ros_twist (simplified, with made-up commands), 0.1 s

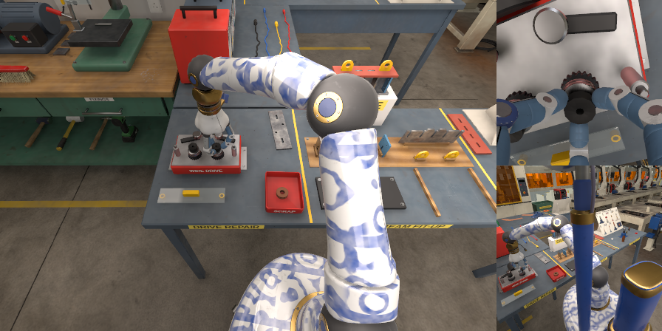R 481 343 955, 1 1 -100, -64 -77 -1, 25, tips 0 -20 147, 19 11 147, -18 10 147. Base. Camera 13 163 1522, 58 10 -81, 17 -99 0

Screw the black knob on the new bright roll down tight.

twist: {linear: {x: 0.000, y: 0.000, z: 0.000}, angular: {x: 0.00, y: 0.00, z: -0.82}}
gripper: {position: 0.008}
thumb: {thumb_x: 0.000, thumb_y: 0.068, thumb_z: -0.036}
index: {index_x: -0.082, index_y: -0.051, index_z: -0.049}
middle: {middle_x: 0.087, middle_y: -0.054, middle_z: -0.048}
cmd_vel: {linear: {x: 0.000, y: 0.000}, angular: {z: 0.00}}
